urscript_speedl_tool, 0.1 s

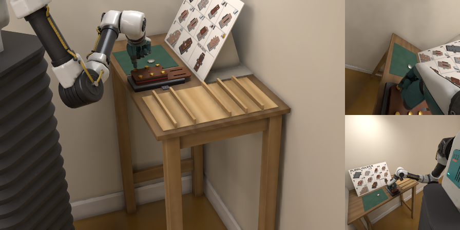R -157 795 1746, 0 100 2, 2 -2 100, 0, tips 21 44 80, 17 48 124, 6 44 74, -10 40 66, -22 39 60. Base. Camera 851, -2 50 87, 100 4 0

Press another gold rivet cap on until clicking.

speedl(in_tool([0.000, 0.000, 0.000, 0.00, 0.00, 0.00]), a=5)
rq_move(255)
set_thumb([0.000, 0.000, 0.000])
set_index([-0.006, 0.017, 0.006])
set_middle([0.000, 0.000, 0.000])
set_ring([0.000, 0.000, 0.000])
set_little([0.000, 0.000, 0.000])
set_base([0.000, 0.000, 0.00])
